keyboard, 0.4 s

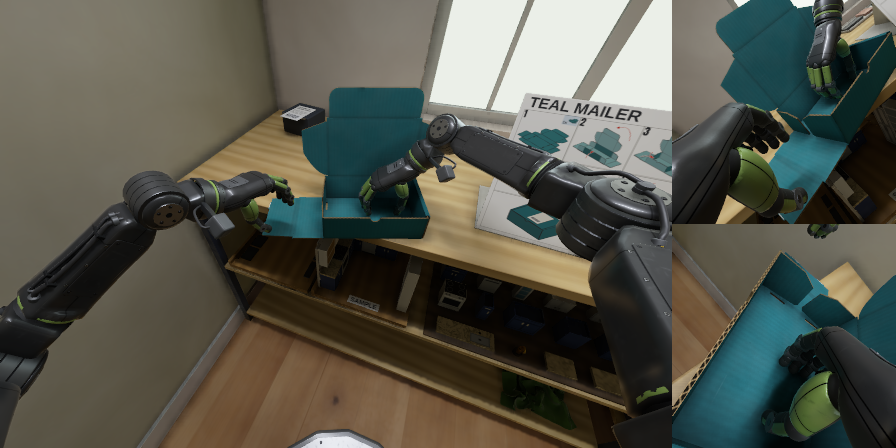R 118 434 499, 0 100 1, -100 0 6, 53, tips 15 13 124, 21 82 125, 4 81 125, -13 83 121, -28 85 109. L -121 367 412, 30 91 29, -54 41 -73, 56, tips 15 -11 124, 21 -82 125, 4 -82 125, -13 -83 122, -28 -85 109. Base. Camera 1312, 0 69 72, 100 0 0

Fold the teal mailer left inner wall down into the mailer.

L> a69 f31 w5 i8 e12 l5 x1
